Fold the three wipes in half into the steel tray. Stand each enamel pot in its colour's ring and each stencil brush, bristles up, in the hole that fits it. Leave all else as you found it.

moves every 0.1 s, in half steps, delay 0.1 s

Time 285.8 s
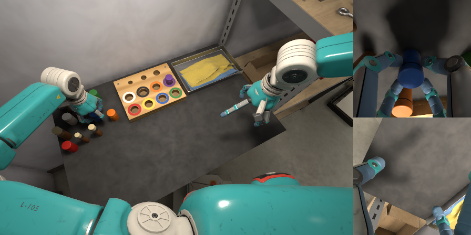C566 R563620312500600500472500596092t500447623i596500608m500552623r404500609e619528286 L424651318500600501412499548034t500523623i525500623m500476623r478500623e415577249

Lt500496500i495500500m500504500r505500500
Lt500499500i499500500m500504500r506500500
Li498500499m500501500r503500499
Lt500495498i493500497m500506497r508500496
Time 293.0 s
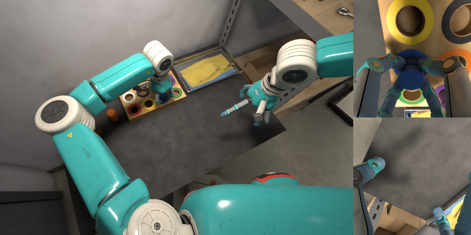C566 R563620312500600500472500596092t500447623i596500608m500552623r404500609e619528286 L488649340500600500405500532026t500520623i521500623m500480622r482500623e438595289

Li486501494m502512495r513501494
Li486501494m502512495r513501494
Li486501494m502512495r513501494
Li486501494m502512495r513501494
Li486501494m502512495r513501494
Lt500496499i493501498m501506498r506501498
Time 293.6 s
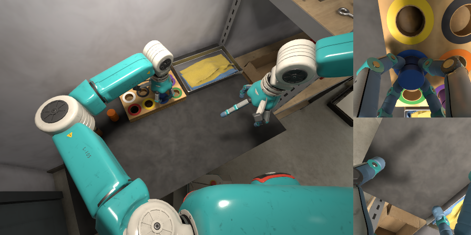C566 R563620312500600500472500596092t500447623i596500608m500552623r404500609e619528286 L488648340500600500405500532026t500520623i521500623m500480622r482500623e438595289

Lt500501500i499500500m500501500r501500500
L499498498t500501500i501500500m500499500r499500500
Lt500503500i503500500m500497500r497500500
Lt500503500i504500500m500496500r496500500
Lt500508500i508500500m500492500r489500500
Lt500508500m500492500
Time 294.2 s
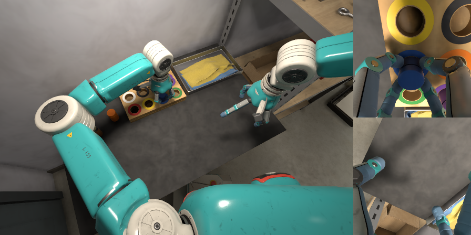C566 R563620312500600500472500596092t500447623i596500608m500552623r404500609e619528286 L488649340500600500405500532034t500524623i525500623m500476623r478500623e438595289

Lm500494500
hold
hold
hold
